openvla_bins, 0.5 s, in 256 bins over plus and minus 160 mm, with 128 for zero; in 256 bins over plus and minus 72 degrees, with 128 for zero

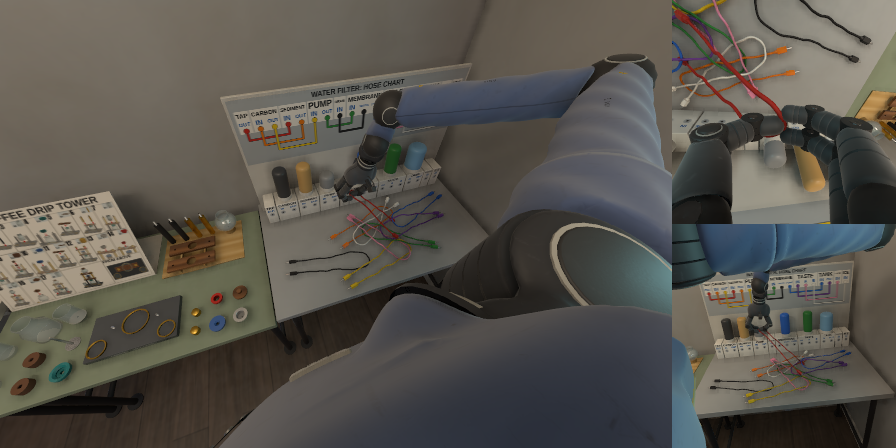R 51 -107 882, -23 46 86, -91 22 -36, 0, tips 0 -11 158, 15 6 160, -15 6 160. Base. Head -34 52. Camera 903, 0 -62 -79

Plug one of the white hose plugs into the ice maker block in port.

58 110 78 137 117 136 0 128 128 128 128 128 128 128 128 128 128 128 128 128 128
